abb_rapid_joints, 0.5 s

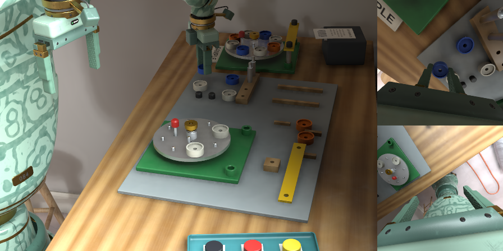R joints 137 12 -87 102 -90 113 -125, 348 12 295, 0 0 -100, 0 -100 0, 110. L joints 86 117 -87 111 120 -93 -103, 253 591 50, 0 0 -100, 82 -57 0, 36. Torso joints 267. Base. Camera 1135 -722 794, -50 70 -51, 82 57 -4
T_ROB_R: MoveAbsJ [137.1,11.6,-86.7,101.6,-89.9,113.2,-125.2], vmax, fine, tool0;
T_ROB_R: g_MoveTo 110.0;
T_ROB_L: MoveAbsJ [86.3,116.9,-87.2,111.2,120.3,-93.5,-102.5], vmax, fine, tool0;
T_ROB_L: g_MoveTo 36.0;
Set_torso [267.5];
Set_base [0.0,0.0,0.0];

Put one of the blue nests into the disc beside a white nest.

T_ROB_R: MoveAbsJ [136.9,11.6,-86.7,101.7,-89.9,113.1,-125.1], vmax, fine, tool0;
T_ROB_L: MoveAbsJ [82.4,108.5,-75.2,126.3,124.8,-101.9,-74.8], vmax, fine, tool0;
T_ROB_L: g_MoveTo 26.2;
Set_base [-0.1,-0.1,0.0];
